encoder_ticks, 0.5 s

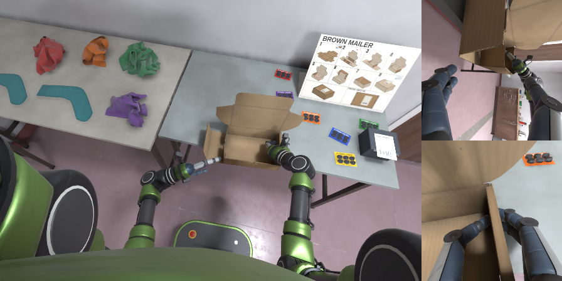R joints 8 -9 95 53 -55 48, 563 -213 806, 74 -9 -66, -9 -100 4, 3, tips 0 -8 143, 12 12 147, -12 13 144. L joints 13 -20 86 112 -87 51, 396 66 846, 52 -78 -35, 0 -41 91, 120, tips 0 69 146, 12 -68 147, -12 -69 147. Torso joints 656. Base. Camera 94 11 1642, 46 8 -89, 17 -99 0
2137,1941,3130,2648,1426,2592,3,0,-8,143,12,12,147,-12,13,144,2201,1820,3027,3321,1054,2626,120,0,69,146,12,-68,147,-12,-69,147,656,0,0,2048

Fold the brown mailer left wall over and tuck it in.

2137,1944,3119,2650,1425,2589,0,0,10,134,12,-14,134,-12,1,139,2174,1876,2938,3347,1060,2596,120,0,69,146,12,-68,147,-12,-68,147,655,0,0,2048
